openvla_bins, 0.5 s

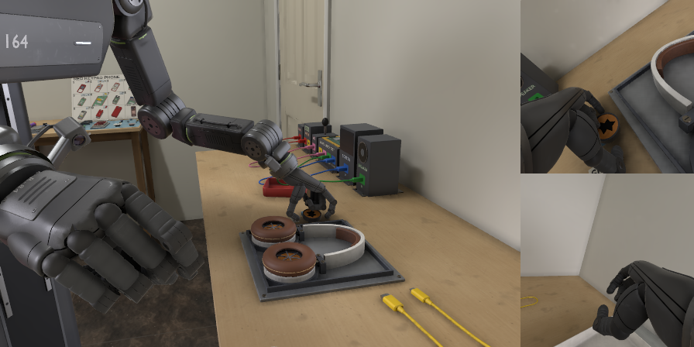R -49 70 251, 69 69 23, 55 -30 -78, 10, tips 14 23 91, 15 56 91, 5 36 62, -8 34 56, -18 33 50. L 112 99 837, 6 99 10, -99 7 -12, 36, tips 12 -6 94, 12 -73 95, 5 -37 62, -9 -34 56, -18 -33 50. Base. Camera 343, -4 -96 -29

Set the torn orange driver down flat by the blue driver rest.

128 128 128 128 128 128 33 128 128 128 128 128 128 128 128 128 128 128 128 128 128 128 128 129 128 128 128 128 102 128 126 126 128 132 125 128 128 128 128 128 128 128 128 128 128 128 128
